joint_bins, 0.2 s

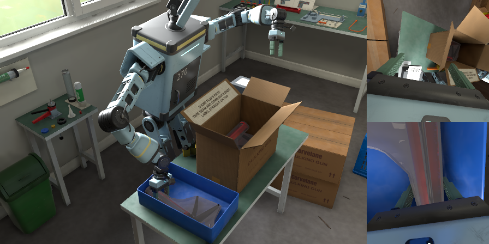R joints 71 76 -122 107 -147 46 71, 247 -497 28, 12 -24 -96, -8 -97 23, 67. L joints 101 81 -74 105 -68 83 23, 423 395 462, 22 -42 -88, -10 -91 41, 110. Torso joints 506. Base. Camera 1005 -1401 1293, -46 68 -57, 84 54 -3

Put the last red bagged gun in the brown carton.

127 128 128 128 125 129 130 132 128 128 128 128 128 128 128 255 128 128 128 128
